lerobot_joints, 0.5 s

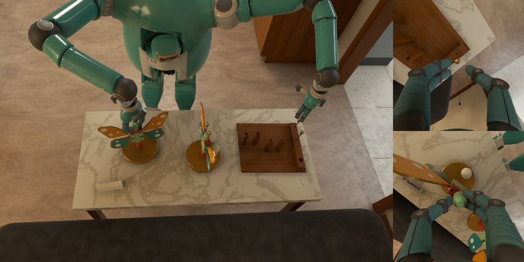R joints 107 46 -92 96 106 -77 -83, 445 -72 195, -5 -1 -100, -88 47 4, 15, tips 0 -16 145, 12 16 146, -12 17 146. L joints 79 116 -98 98 108 -63 -45, 289 605 146, 0 0 -100, -78 62 0, 26, tips 0 22 145, 12 -21 146, -12 -21 147. Torso joints 481. Base. Camera 1024 142 1193, -50 2 -86, -7 100 6
{"right_j1.pos": 107.2, "right_j2.pos": 45.7, "right_j3.pos": -91.7, "right_j4.pos": 96.4, "right_j5.pos": 106.4, "right_j6.pos": -77.3, "right_j7.pos": -82.6, "right_grip.pos": 12, "right_thumb_x.pos": 0.0, "right_thumb_y.pos": -16.2, "right_thumb_z.pos": 144.8, "right_index_x.pos": 11.5, "right_index_y.pos": 15.7, "right_index_z.pos": 146.4, "right_middle_x.pos": -11.5, "right_middle_y.pos": 17.0, "right_middle_z.pos": 145.9, "left_j1.pos": 78.6, "left_j2.pos": 115.8, "left_j3.pos": -97.9, "left_j4.pos": 98.2, "left_j5.pos": 108.3, "left_j6.pos": -63.2, "left_j7.pos": -45.3, "left_grip.pos": 20, "left_thumb_x.pos": 0.0, "left_thumb_y.pos": 21.7, "left_thumb_z.pos": 145.1, "left_index_x.pos": 11.5, "left_index_y.pos": -20.7, "left_index_z.pos": 146.2, "left_middle_x.pos": -11.5, "left_middle_y.pos": -21.1, "left_middle_z.pos": 146.6, "t1.pos": 481.0, "forward.pos": 0.0, "left.pos": 0.0, "turn_left.pos": 0.0}

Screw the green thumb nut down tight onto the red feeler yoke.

{"right_j1.pos": 109.8, "right_j2.pos": 48.2, "right_j3.pos": -96.1, "right_j4.pos": 98.9, "right_j5.pos": 109.3, "right_j6.pos": -70.8, "right_j7.pos": -23.8, "right_grip.pos": 1, "right_thumb_x.pos": 0.0, "right_thumb_y.pos": -7.2, "right_thumb_z.pos": 141.9, "right_index_x.pos": 11.5, "right_index_y.pos": 7.4, "right_index_z.pos": 143.5, "right_middle_x.pos": -11.5, "right_middle_y.pos": 10.3, "right_middle_z.pos": 143.8, "left_j1.pos": 78.7, "left_j2.pos": 115.9, "left_j3.pos": -97.8, "left_j4.pos": 98.2, "left_j5.pos": 108.3, "left_j6.pos": -63.3, "left_j7.pos": -45.4, "left_grip.pos": 20, "left_thumb_x.pos": 0.0, "left_thumb_y.pos": 21.7, "left_thumb_z.pos": 145.1, "left_index_x.pos": 11.5, "left_index_y.pos": -20.1, "left_index_z.pos": 146.3, "left_middle_x.pos": -11.5, "left_middle_y.pos": -21.3, "left_middle_z.pos": 146.6, "t1.pos": 480.6, "forward.pos": -0.1, "left.pos": 0.1, "turn_left.pos": 0.0}
